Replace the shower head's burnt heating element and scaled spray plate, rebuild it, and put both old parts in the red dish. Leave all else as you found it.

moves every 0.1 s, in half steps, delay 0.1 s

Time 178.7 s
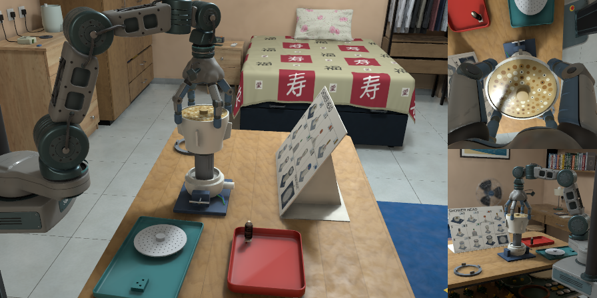C524 R486606534500600501442500582133t500425658i576500658m500576658r424500658e423541498

R500578498498470500500
R500560502500484498500
R499538502500494498500
R500518498
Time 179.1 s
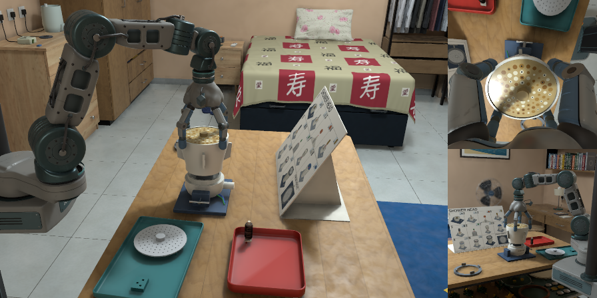C524 R486620534500600500431500572133t500424658i576500658m500576658r424500658e424542498

R500506500
R500502500
hold
hold
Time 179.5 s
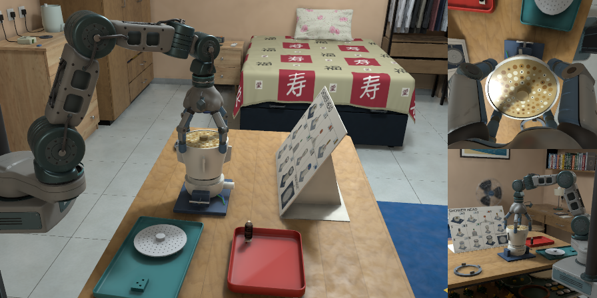C524 R486621534500600500431500572133t500424658i576500658m500576658r424500658e424542498

hold
R500502500
R500506500
R500508500500500502500
R500508500
